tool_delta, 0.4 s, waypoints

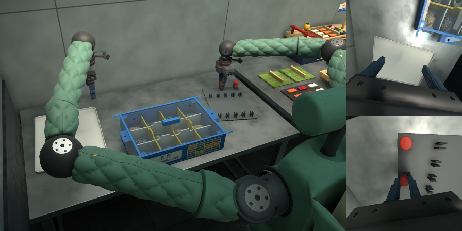R 308 879 1449, 0 100 0, 41 0 -91, 22. L -322 697 1065, 0 100 0, 38 0 -92, 100. Base. Camera 929, 2 61 79, 100 -4 0

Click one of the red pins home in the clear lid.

R495506445500500500478 L500500500 B500500500
